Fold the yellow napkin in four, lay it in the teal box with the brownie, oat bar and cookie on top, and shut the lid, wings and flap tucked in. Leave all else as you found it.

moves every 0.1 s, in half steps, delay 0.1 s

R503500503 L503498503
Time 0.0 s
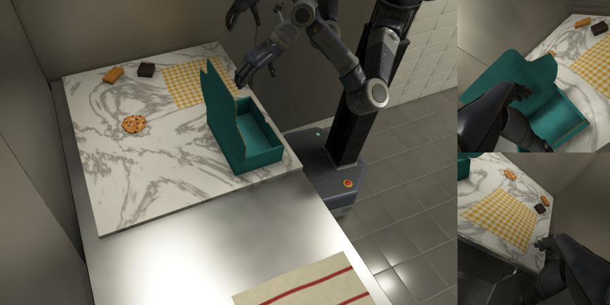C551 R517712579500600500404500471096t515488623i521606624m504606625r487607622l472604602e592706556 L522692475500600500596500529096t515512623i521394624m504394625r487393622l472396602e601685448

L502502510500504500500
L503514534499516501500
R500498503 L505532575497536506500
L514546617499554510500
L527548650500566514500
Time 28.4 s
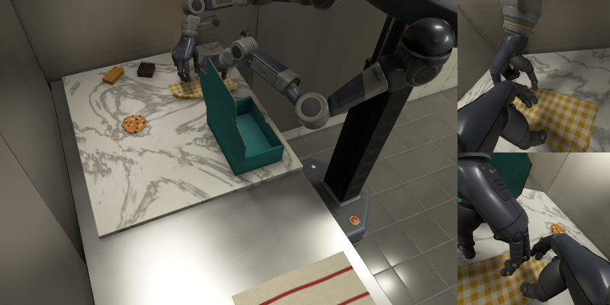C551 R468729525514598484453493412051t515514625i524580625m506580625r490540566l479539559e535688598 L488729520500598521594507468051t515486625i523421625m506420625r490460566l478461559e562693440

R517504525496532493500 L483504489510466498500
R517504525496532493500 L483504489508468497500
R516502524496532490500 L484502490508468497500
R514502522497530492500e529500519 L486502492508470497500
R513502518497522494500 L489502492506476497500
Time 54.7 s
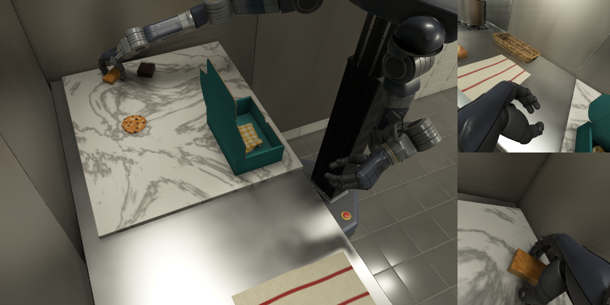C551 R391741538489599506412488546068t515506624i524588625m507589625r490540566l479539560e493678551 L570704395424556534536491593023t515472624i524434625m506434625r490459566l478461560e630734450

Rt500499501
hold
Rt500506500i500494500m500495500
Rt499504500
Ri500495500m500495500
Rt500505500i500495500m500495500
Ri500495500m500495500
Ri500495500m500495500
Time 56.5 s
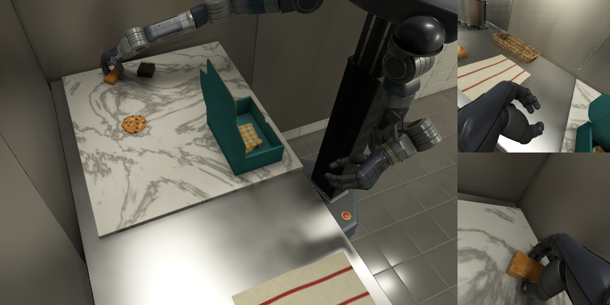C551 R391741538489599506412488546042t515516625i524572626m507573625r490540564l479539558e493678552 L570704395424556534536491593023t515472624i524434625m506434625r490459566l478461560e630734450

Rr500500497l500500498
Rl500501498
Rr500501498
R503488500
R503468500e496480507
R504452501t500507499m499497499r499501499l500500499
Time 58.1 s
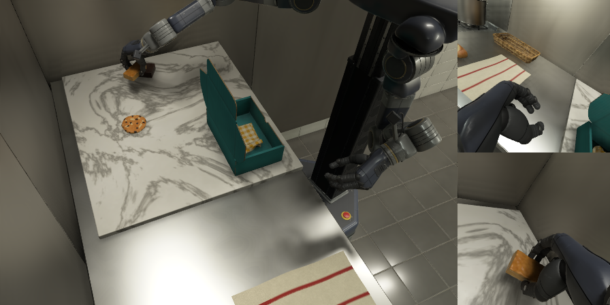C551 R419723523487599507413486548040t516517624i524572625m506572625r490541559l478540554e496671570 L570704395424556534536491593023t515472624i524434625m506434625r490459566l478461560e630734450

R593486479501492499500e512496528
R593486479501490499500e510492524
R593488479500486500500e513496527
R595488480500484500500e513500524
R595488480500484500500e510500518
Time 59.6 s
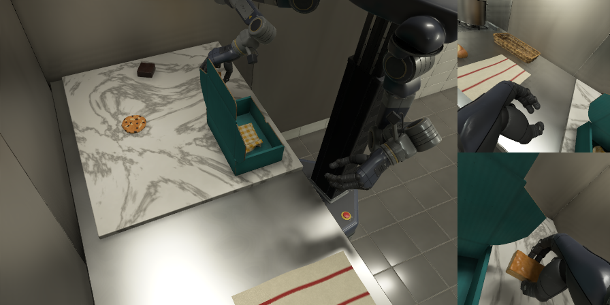C551 R492715499482598499402482496040t516517624i524572625m506572625r490541559l478540554e497671574 L570704395424556534536491593023t515472624i524434625m506434625r490459566l478461560e630734450

R570496437500470500500e476506421
R564498431500470500500e482506413
R558500426500470500500e486504414
R551500422500470500500e491500418
R544500420500470500500e498498422
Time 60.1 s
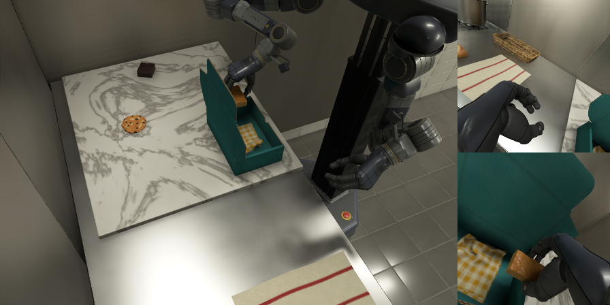C551 R509715480483598494407482468040t516517624i524572625m506572625r490541559l478540554e492673552 L570704394424556534536491593023t515472624i524434625m506434625r490459566l478461560e630733450

R539502418499470501500e502498429
R533502415497472500500e505498438
R527502415497474500500e506498445
R522502426499478501500e507498453
R516502443499482501500e507496465
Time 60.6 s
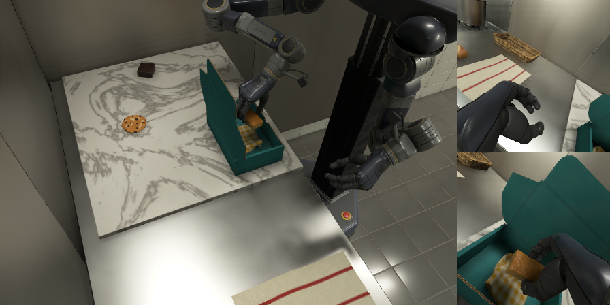C551 R519716456484598490419481445040t516517624i524572625m506572625r490541559l478540554e492672532 L570704394424556534536491593023t515472624i524434625m506434625r490459566l478461560e630734450

R511500466499488499500
R504500487t499507500i499497500m501497500
R500498500
R501498504499500501500
R501498504
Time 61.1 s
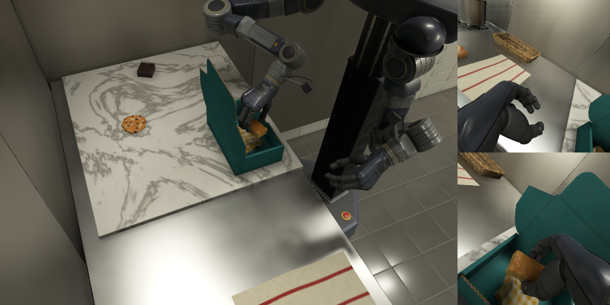C551 R520717449485598488423481440040t515517625i523572626m507573626r490541559l478540554e493672527 L570704394424556534536491593023t515472624i524434625m506434625r490459566l478461560e630734450

hold
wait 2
R499500504
hold
hold
R501498501
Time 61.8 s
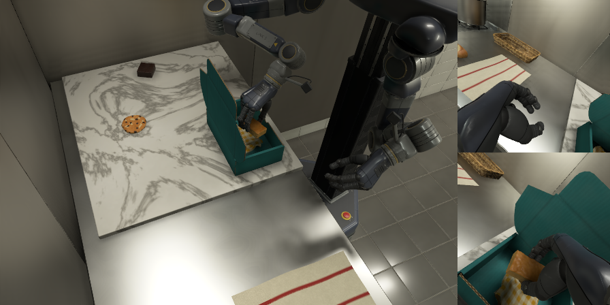C551 R520717450485598488423481440040t515517625i523572626m507573626r490541559l478540554e493672527 L570704394424556534536491593023t515472624i524434625m506434625r490459566l478461560e630734450

Rt501507499
R500500500500502500500
R494510500501508499500
R490522499501512496500
R487530496501518496500
R484534493503520497500
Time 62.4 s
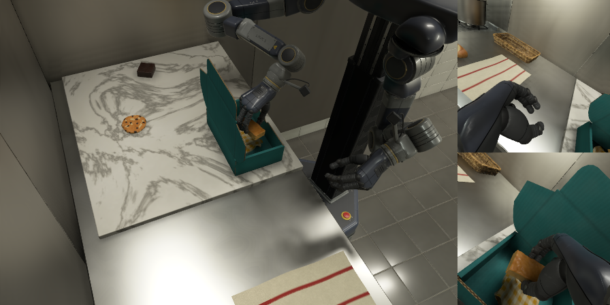C551 R519719449486598490419482444040t515517625i523572626m507573626r490541559l478540554e494674526 L570704394424556534536491593023t515472624i524434625m506434625r490459566l478461560e630734450

R484536493503520497500e510518481
R486536495501520496500e510516484
R487536496501518496500
R489536497503512497500
R494534500501506499500
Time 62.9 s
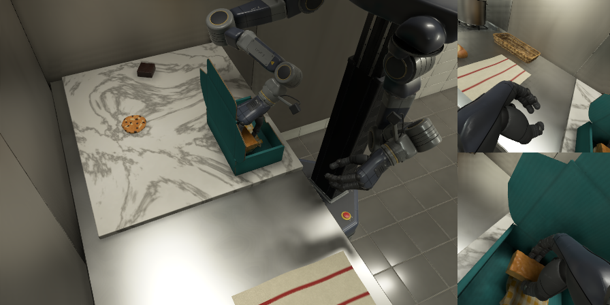C551 R514729447488599494410487459040t515517625i523572626m507573626r490541559l478540554e496679522 L570704394424556534536491593023t515472624i524434625m506434625r490459566l478461560e630733451

R497530500
R499528501
R499526501e501506501
R499514501t500508499i500496499m499495499
hold
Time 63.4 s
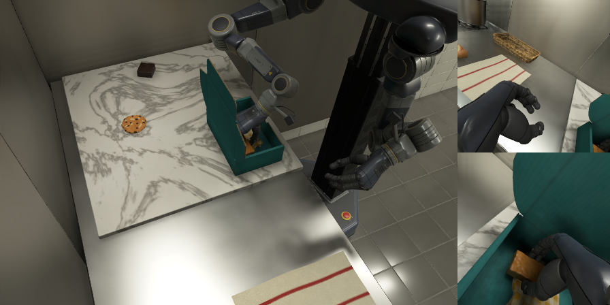C551 R513738447489599496408488462040t515517625i523572626m507573626r490541559l478540554e497683522 L570704394424556534536491593023t515472624i524434625m506434625r490459566l478461560e630733451

hold
hold
Rt500505499i500499500m500499499r500500501l501500501
Rt500499499i500506500m500505499r501498503l500500503
Rt500496499i500510500m500509499r501497504l500499503
Rt500495500i500510500m500509500r500498504
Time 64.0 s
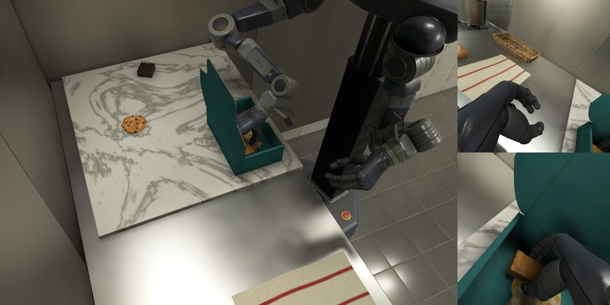C551 R513739447489599495408488462044t515516624i524575625m506575625r490540561l478540555e497683522 L570704394424556534536491593023t515472624i524434625m506434625r490459566l478461560e630734450

Ri500506500r500500502l500500502
Ri500502500m500502500r500501501
R501500501m500501500r500501501l501500502
R501498501r500501501
R503484503r500501502
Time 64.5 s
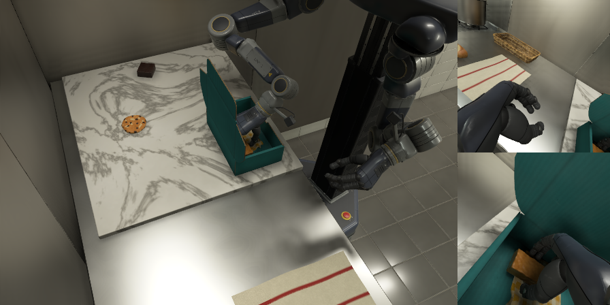C551 R513739447488599495408488462055t515512624i524582625m506582625r490540565l479540558e497683522 L570704394424556534536491593023t515472624i524434625m506434625r490459566l478461560e630734450

R504468504l500500501
R504458504
R506454506499496501500
R513452510497486503500e489474511
R516450515497478506500e485466519
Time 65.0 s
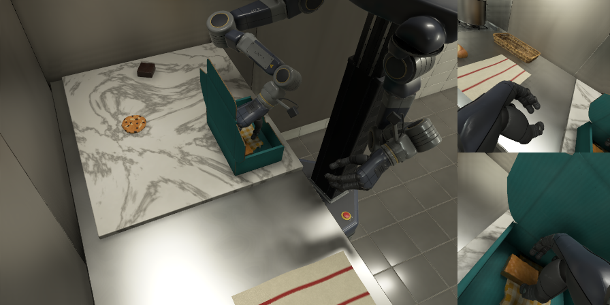C551 R514729447488599494410487459056t515511624i524582625m506582625r490540566l479539560e496680522 L570704394424556534536491593023t515472624i524434625m506434625r490459566l478461560e630734450

R519452518497476506500e485468524
R519454518497476506500e486470526
R514462514497478506500
R510474510497486503500
R506486506499492501500
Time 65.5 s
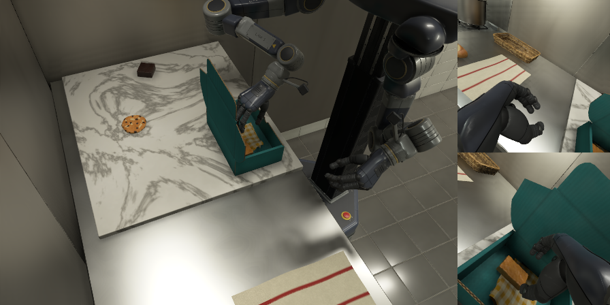C551 R518718451484598489421481442056t515511624i524582625m506582625r490540566l479539560e493672528 L570704394424556534536491593023t515472624i524434625m506434625r490459566l478461560e630734450

hold
hold
R496498524501508499500t500496500i500504500m500504500
R489496551501516499500t500487500i500512500m500512500
R483494575500522497500i500512500m500512500e494502550
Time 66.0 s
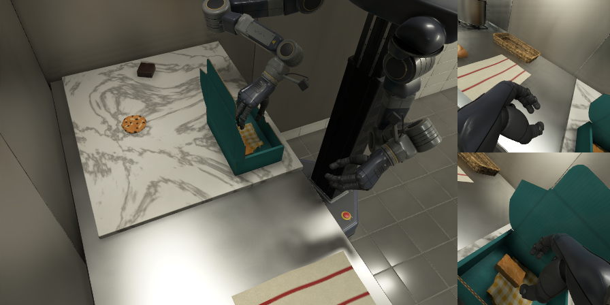C551 R517716456484598490419481444065t515507625i524587626m506587625r490540566l479539560e492672533 L570704394424556534536491593023t515472624i524434625m506434625r490459566l478461560e630734450

R476492594500526497500e494498567
R469492601501530499500e495500576
R464492602501532499500e504502579
R459492600503534497500e507494588
R453492594503534497500e510468588
